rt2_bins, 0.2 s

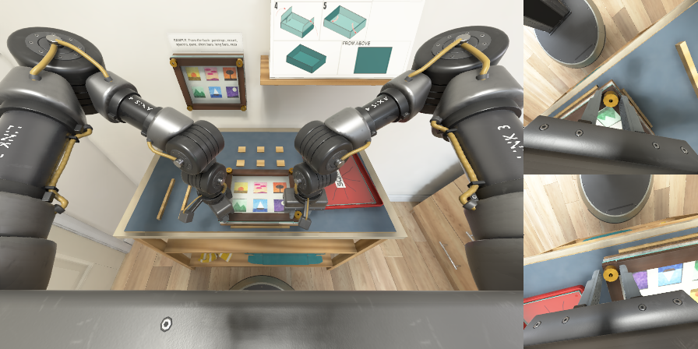R 362 -116 77, 0 0 -100, -1 100 0, 32. L 362 128 77, 0 0 -100, 77 64 0, 32. Base. Head 0 53. Camera 125 0 595, 61 0 -79, 0 -100 0

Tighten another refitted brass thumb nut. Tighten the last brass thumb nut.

0 128 128 128 128 128 128 180 128 128 128 128 128 128 180 128 128 128 128 128
